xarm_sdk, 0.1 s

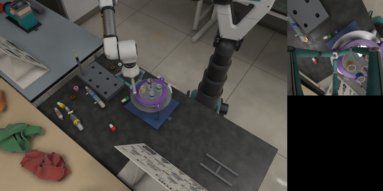R 334 -424 151, -1 0 -100, 0 100 0, 16, tips 0 -14 164, 13 7 167, -13 8 167. Base. Camera 988 -135 1130, -53 -19 -82, -30 95 -2
arm.set_servo_cartesian([333.9, -423.7, 151.0, 179.7, -0.3, -179.9])
arm.set_gripper_position(80)
arm.move_thumb(0.0, -13.9, 164.5)
arm.move_index(12.9, 7.3, 166.5)
arm.move_middle(-13.1, 7.7, 166.6)
base.move(0.0, 0.0, 0.0)

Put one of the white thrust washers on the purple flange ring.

arm.set_servo_cartesian([333.8, -423.9, 139.7, 179.7, -0.3, -179.9])
arm.set_gripper_position(8)
arm.move_thumb(0.0, -7.2, 160.9)
arm.move_index(2.9, 1.8, 161.3)
arm.move_middle(-2.9, 2.2, 161.1)
base.move(-0.1, 0.1, 0.0)
